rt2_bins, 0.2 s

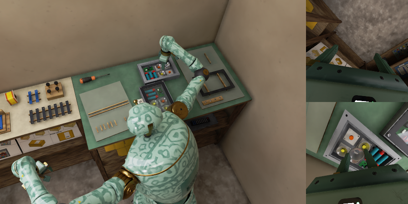R 435 -549 884, -1 -1 -100, -22 97 0, 43. L 525 439 880, -1 -1 -100, -1 100 -1, 110. Base. Camera -64 423 2138, 27 -46 -85, -82 -57 5

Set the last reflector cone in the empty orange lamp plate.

0 108 117 121 128 128 129 169 128 128 128 128 128 128 0 128 128 128
